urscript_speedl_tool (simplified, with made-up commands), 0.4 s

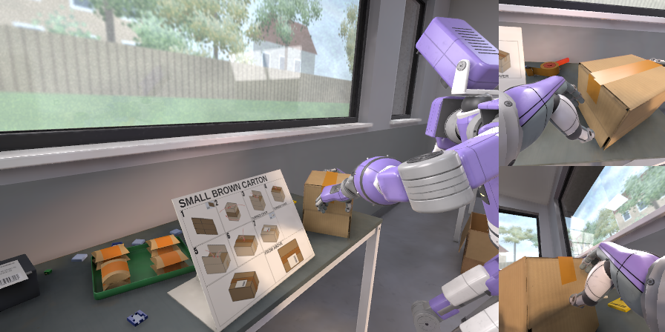R 385 347 1226, -60 26 -76, -65 -71 28, 57, tips 15 11 124, 21 83 125, 4 83 125, -12 84 121. L 308 345 911, 31 81 50, 85 0 -52, 59, tips 15 -9 124, 21 -83 125, 4 -83 125, -13 -84 121. Base. Camera 477, 0 22 98, 100 -2 0

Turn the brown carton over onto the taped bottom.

right: speedl(in_tool([0.004, -0.009, 0.024, 0.00, 0.00, 0.00]), a=5)
right: rq_move(103)
right: set_thumb([0.000, 0.000, 0.000])
right: set_index([0.000, 0.000, 0.000])
right: set_middle([0.000, 0.000, 0.000])
right: set_ring([0.000, 0.000, 0.000])
left: speedl(in_tool([0.016, -0.003, 0.022, 0.00, 0.00, 0.00]), a=5)
left: rq_move(100)
left: set_thumb([0.000, 0.000, 0.000])
left: set_index([0.000, 0.000, 0.000])
left: set_middle([0.000, 0.000, 0.000])
left: set_ring([0.000, 0.000, 0.000])
set_base([0.000, 0.000, 0.000])
